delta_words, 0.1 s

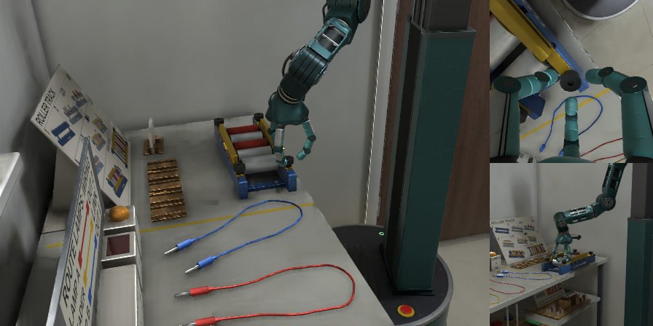R 78 522 1030, 1 100 0, 56 0 -83, 42, tips 0 -29 152, 26 15 152, -25 15 152. Base. Camera 603, -2 46 89, 100 5 0

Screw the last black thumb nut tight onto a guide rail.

R right 0 ccw 28 close 1t500500500i500500500m500500500 B500500500
